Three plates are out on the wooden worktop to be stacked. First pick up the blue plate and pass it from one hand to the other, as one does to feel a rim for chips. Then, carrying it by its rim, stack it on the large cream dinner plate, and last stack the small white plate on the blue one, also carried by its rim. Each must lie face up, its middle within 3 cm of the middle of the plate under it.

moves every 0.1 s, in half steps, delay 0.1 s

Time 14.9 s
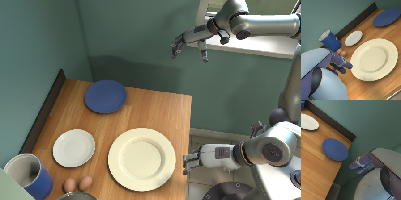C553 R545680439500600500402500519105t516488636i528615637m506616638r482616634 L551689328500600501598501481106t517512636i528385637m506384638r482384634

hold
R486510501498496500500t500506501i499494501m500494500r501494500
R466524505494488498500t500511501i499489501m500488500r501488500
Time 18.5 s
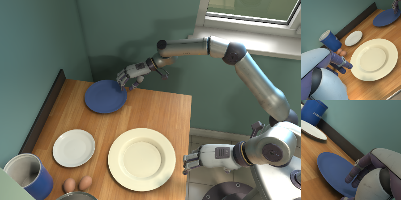C553 R479737444458590487414457474028t516529637i524573638m505574637r486575634 L551689328500600501598501481106t517512636i528385637m506384638r482384634

R500510500
R500510500
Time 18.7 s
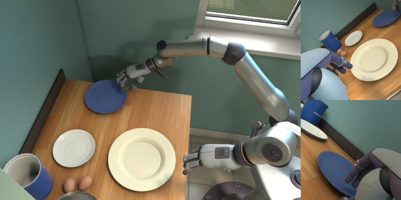C553 R479738444458590487414457474028t516529637i524573638m505574637r486575634 L551689328500600501598501481106t517512636i528385637m505384638r482384634

R500510500
R500510500
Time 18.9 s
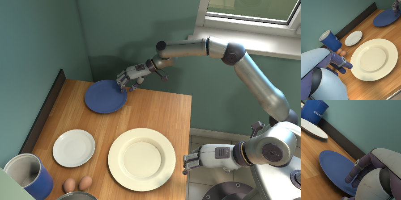C553 R479739444458590487414457474028t516529637i524573638m506574637r486575634 L551689328500600501598501481106t517512636i528385637m505384638r482384634

R500510500
R500510500
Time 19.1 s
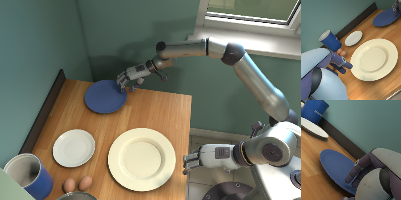C553 R479741444458590487414457474028t516529637i524573638m505574637r486575634 L551689328500600501598501481106t517512636i528385637m505384638r482384634

R500510500
R500500500
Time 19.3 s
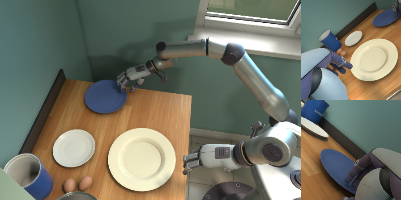C553 R479741444458590487414456474027t516530636i524573638m506574637r486575634 L551689328500600501598501481106t517512636i528385637m505384638r482384634

hold
Rt500498501
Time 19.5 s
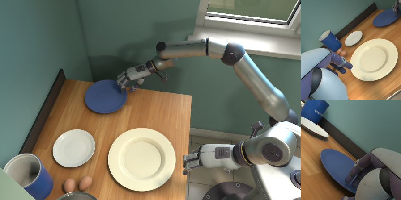C553 R480741444459590487414457474027t516530636i524573638m506574637r486575634 L551689328500600501598501481106t517512636i528385637m506384638r482384634

hold
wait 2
R490500497
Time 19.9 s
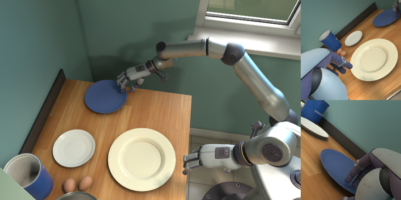C553 R479741444459590487414457474027t516530637i524573638m506574637r486575634 L551689328500600501598501481106t517512636i528385637m505384638r482384634

R479498494
R477500492t500499500
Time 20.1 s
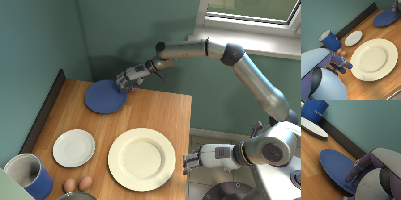C553 R478741444459590487414457474028t516529637i524573638m506574637r486575634 L551689328500600501598501481106t517512636i528385637m505384638r482384634

R479500494
R482500495
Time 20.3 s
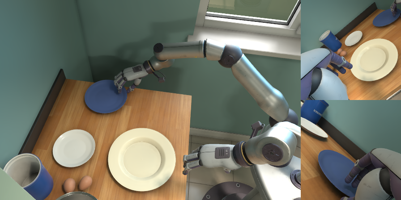C553 R476741443459590487414457474028t516529637i524573638m506574637r486575634 L551689328500600501598501481106t517512636i528385637m506384638r482384634

R486500497
hold
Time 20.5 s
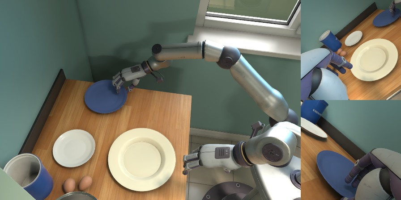C553 R474741442459590487414457474029t516528637i524573638m506574637r486575634 L551689328499600501598501481106t517512636i528385637m505384638r482384634

R496500498
Rt500501499
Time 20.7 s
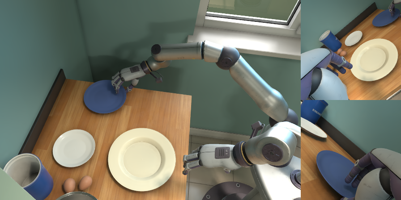C553 R473740442459590487414457474029t516528637i524573638m505574637r486575634 L551689328500600501598501481106t517512636i528385637m505384638r482384634

Rt500502499
hold
Rt500501500i500496500m500498500r500496500 Lt500498501i500503501m500503500r500503500
R502500500t501500500i499494500m500496500r501494500 Lt500492501i499508501m500508500r501508500
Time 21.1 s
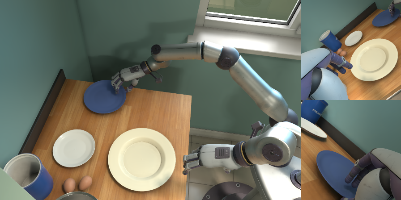C553 R473741442458590487414457474029t516528637i524573638m505574637r486575634 L551689328500600501598501481106t517512636i528385637m505384638r482384634

R502502502t500500501m500496500 Lt500489501i499512501m500512500r501512500
R502504502i499494500m500496500r501494500 Lt500487500i499511500m500512500r501512500
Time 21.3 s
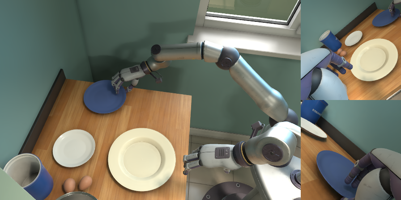C553 R473741442458590487414456474027t516528637i524570638m505572637r486572634 L551689328500600501598501481105t517509636i528388638m506387638r483387634

R502504502t500499500i499494500m500496500r501494500 Lt500489500i499510499m500512500r501512500
R504504502i499494500m500496501r501494500 Lt500489500i499510500m500512500r501512500
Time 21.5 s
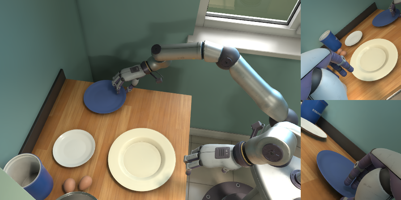C553 R474741442458590487414456474023t517529637i524567638m505569637r487568634 L551689328500600501598501481088t517501637i527397639m506396638r483395634

R504506502i499494500m500496501r501494500 Lt500487500i499511500m500512500r501512500
R504504502i499494499m500495500r501494500 Lt500488500i499512500m500512500r501512500
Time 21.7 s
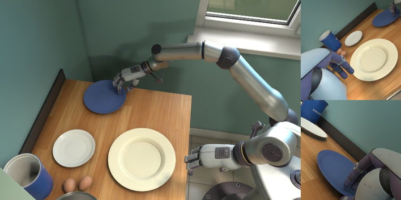C553 R474741442458590487414456474018t517530636i523563638m505567638r487564634 L551689328500600501598501481075t517494637i527403638m505403638r484403634

R504504502i499494500m500494500r501494500 Lt500498500i500500499m500501500r500504500
R502502500m500494500 Lt500490499i500505499m500503499r500504500
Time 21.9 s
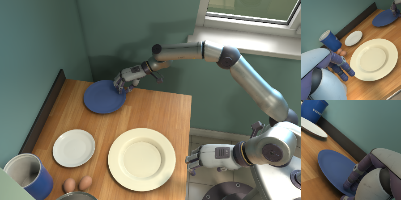C553 R474741442458590487414456474014t517531636i523559638m506564638r487561634 L551689328500600501598501481060t517486637i526410638m505410638r485410634

Ri500498500m500495500 Lt500499500i500504500m500503500r500502500
R498500498t500502500i500497499m500499499r500496499 Lt500497500
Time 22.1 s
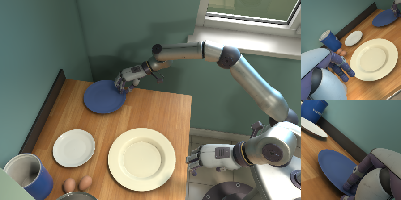C553 R475741442458590487414456474011t517531636i523556638m506560638r488557634 L551689328500600501598501481058t517485637i526410638m505410638r485412634

R496498500t500506499i500496498m500500499 Lt500494500i500504500m500503500
R496496500t500508499m500499499r500500499 Lt501483497i499509499m500505499
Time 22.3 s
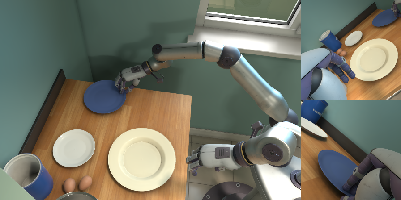C553 R474741442458590487414456474010t517531636i523555638m505558638r488556634 L551689328500600501598501481051t517482637i526415638m506414638r485414634

R498494500t500507499i500496498r500498500 Lt500501500i500499500m500501500
R496490498t500507499m500498499r500499500 Li500498500m500499500
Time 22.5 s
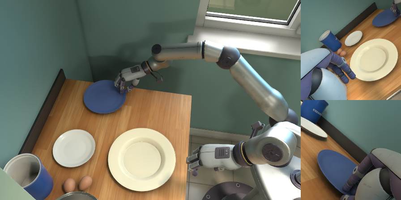C553 R474741442459590487414457474006t517533636i523553637m506558637r488555634 L551689328500600501598501481042t517476636i525418638m506416638r485414634

R496488498t500507499i500495499r500498499
R496488498t501509498m500498500r500497499
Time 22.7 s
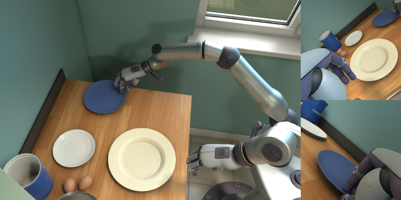C553 R474740442458590487414456474004t517534636i523553637m506557637r488555634 L551689328500600501598501481044t517478636i525417638m505416638r485414634

R498486498t501510498i500494498m500498500
R498484498t501511497i499493497m500497499r500498499
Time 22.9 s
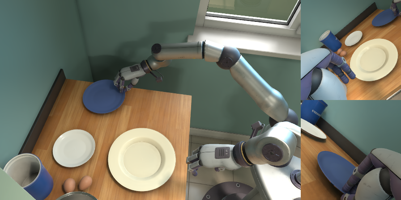C553 R473739442458590487414456474003t517535636i522552637m506556636r488554633 L551689328500600501598501481049t517481637i525416638m505415638r485414634

R498482500t501513497i499492497m500497499r500498499
R500476500t501513496m500497499
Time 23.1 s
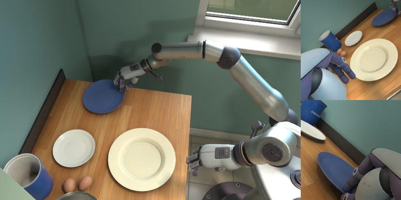C553 R473737442458590487414456474001t517536636i522552637m506555637r488554634 L551689328500600501598501481050t517482637i525416638m505415638r485414634

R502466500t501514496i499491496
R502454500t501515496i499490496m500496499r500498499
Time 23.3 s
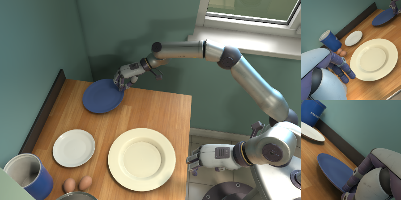C553 R473735442458590487414456474000t517537636i522552637m506554636r488553633 L551689328500600501598501481050t517482637i525416638m505415638r485414634

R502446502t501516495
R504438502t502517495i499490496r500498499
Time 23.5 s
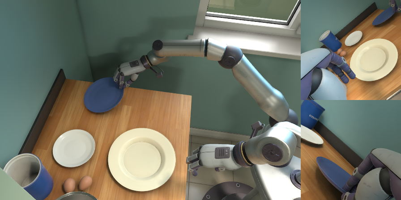C553 R473730442458590487414456474000t517537636i522551637m506553636r488553633 L551689328500600501598501481050t517482637i525416638m506415638r485414634

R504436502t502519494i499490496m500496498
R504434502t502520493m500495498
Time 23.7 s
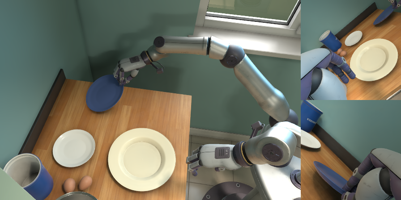C553 R473723442458590487414456474000t517538636i522551637m505553637r488553633 L551689328500600501598501481050t517482637i525416638m505415638r485414634

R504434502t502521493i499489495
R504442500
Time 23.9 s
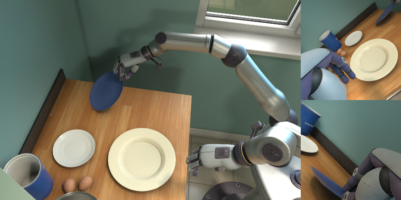C553 R474716442458590487414456474000t517538636i522551637m506552637r488552633 L551689328500600501598501481050t517482637i525416638m506415638r485414634

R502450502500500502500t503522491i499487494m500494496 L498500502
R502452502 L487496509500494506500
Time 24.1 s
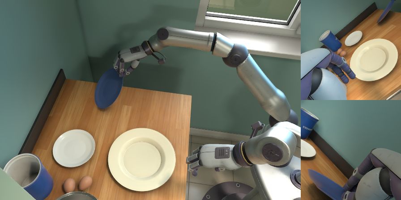C553 R474710442458590487414456473000t517539636i522552637m506553637r488552633 L551689328500600501598501481050t517482637i525416638m506415638r485414634

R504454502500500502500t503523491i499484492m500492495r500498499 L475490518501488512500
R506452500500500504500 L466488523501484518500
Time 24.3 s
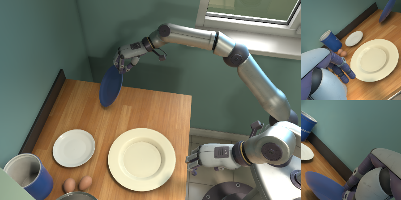C553 R474705443458590487414456473000t517539636i522553637m505553637r488552633 L549689329498600501599502483050t517482637i525416638m506415638r485414634

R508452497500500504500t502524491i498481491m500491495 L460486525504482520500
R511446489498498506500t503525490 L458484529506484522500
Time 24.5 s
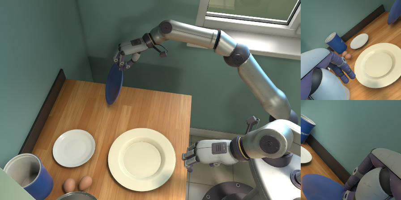C553 R475700443457589487415455473000t517540636i523553638m505553637r488552632 L545687332492600501599508489050t517482637i525416638m505415638r485414634

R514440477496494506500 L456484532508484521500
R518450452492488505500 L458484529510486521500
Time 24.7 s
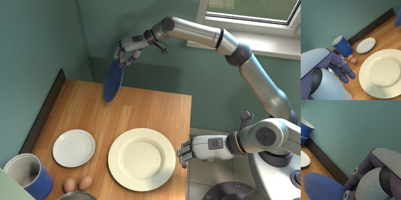C553 R476695442455588487416453473000t517540636i523554638m506553637r488552632 L540686335484599502599516496050t517482637i525416638m506415638r485414634

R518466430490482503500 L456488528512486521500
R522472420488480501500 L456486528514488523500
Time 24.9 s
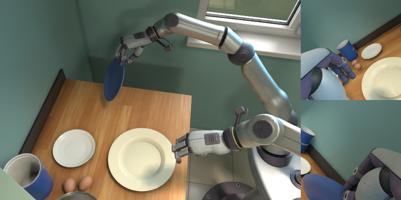C553 R478689437455587483418452471000t517540636i523553638m506553637r488552632 L535684338477597504597523502050t517482637i525416638m506415638r485414634

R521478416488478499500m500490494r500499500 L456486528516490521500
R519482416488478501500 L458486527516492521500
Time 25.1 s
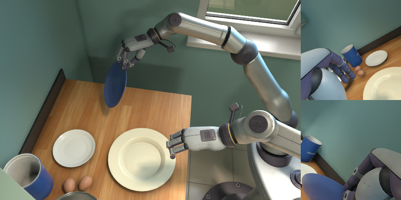C553 R480686428456587476420450467000t517540636i523553638m506553637r488552632 L530682341468595508595531508050t517482637i525416638m506415638r485414634

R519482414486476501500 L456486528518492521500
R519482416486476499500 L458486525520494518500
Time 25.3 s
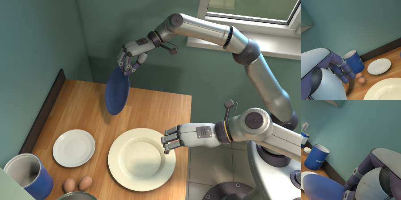C553 R482684418458585469423449462000t517540636i523553638m506553637r488552633 L525681345461591512592537513050t517482637i525416638m506415638r485414634

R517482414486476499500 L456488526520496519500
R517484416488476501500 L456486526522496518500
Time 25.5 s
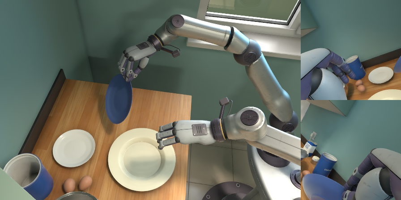C553 R485682409461584462426447458000t517540636i523553638m506553637r488552633 L520679348455588517589542518050t517482637i525416638m506415638r485414634

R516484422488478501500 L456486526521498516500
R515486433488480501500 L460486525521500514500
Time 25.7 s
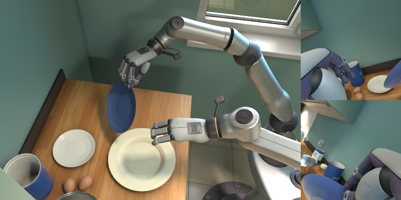C553 R487680399465582455430445454000t517540636i523553638m506553637r488552633 L515677351449583523586547522050t517482637i525416638m505415638r485414634

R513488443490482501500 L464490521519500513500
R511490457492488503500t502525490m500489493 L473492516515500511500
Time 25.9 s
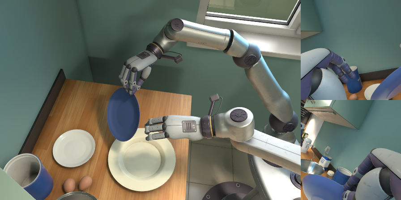C553 R489679391469580449434443451000t517540636i523553638m506553637r488552633 L510676354445578529583549526050t517482637i525416638m506415638r485414634

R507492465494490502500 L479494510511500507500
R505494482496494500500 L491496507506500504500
